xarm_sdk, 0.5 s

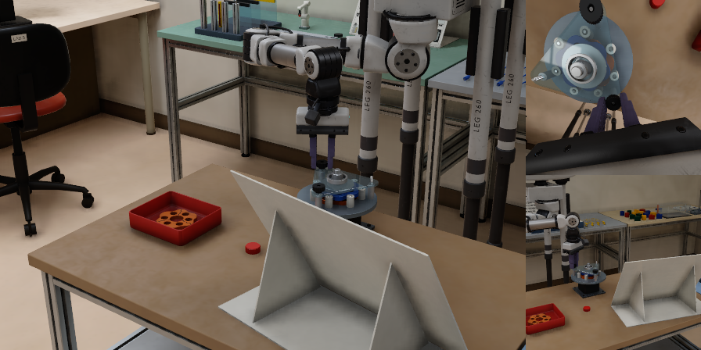R 612 -23 918, 0 0 -100, 48 -88 0, 24. Base. Camera 2000 778 1591, -75 -52 -40, -56 83 -1
arm.set_servo_cartesian([612.3, -22.5, 918.1, -179.8, 0.0, 28.8])
arm.set_gripper_position(188)
base.move(0.0, 0.0, 0.0)

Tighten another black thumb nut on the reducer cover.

arm.set_servo_cartesian([611.4, -23.1, 917.0, -179.8, 0.0, -33.6])
arm.set_gripper_position(2)
base.move(-0.1, -0.1, 0.0)
